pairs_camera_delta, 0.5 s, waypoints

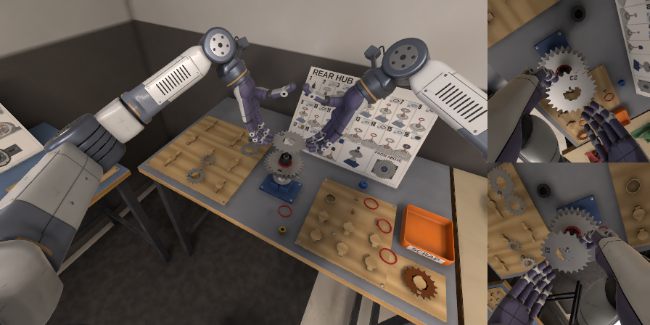R 144 -107 552, -97 12 22, 24 65 72, 96, tips 15 -36 107, 21 130 106, 4 131 108, -12 131 104, -30 124 84. L 102 -114 561, 91 41 -7, 20 -58 -79, 96, tips 15 36 107, 21 -129 107, 4 -131 108, -13 -131 105, -31 -125 84. Base. Head 13 45. Camera 597, 0 -70 -71

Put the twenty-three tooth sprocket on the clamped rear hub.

R: position x=-5 y=+29 z=+29 rotation rx=+0.5 ry=-0.7 rz=+0.7 thumb thumb_x=+0 thumb_y=+0 thumb_z=+0 index index_x=-1 index_y=-3 index_z=+2 middle middle_x=+3 middle_y=-8 middle_z=+4 ring ring_x=+0 ring_y=+0 ring_z=+0 little little_x=+0 little_y=+1 little_z=-1 | L: position x=+4 y=+30 z=+27 rotation rx=-0.3 ry=+1.2 rz=-1.0 thumb thumb_x=+0 thumb_y=+0 thumb_z=+0 index index_x=+1 index_y=+0 index_z=+0 middle middle_x=+2 middle_y=+8 middle_z=+5 ring ring_x=+0 ring_y=-1 ring_z=+0 little little_x=+0 little_y=+0 little_z=+0 | base forward=+0 left=+0 turn_left=+0.0
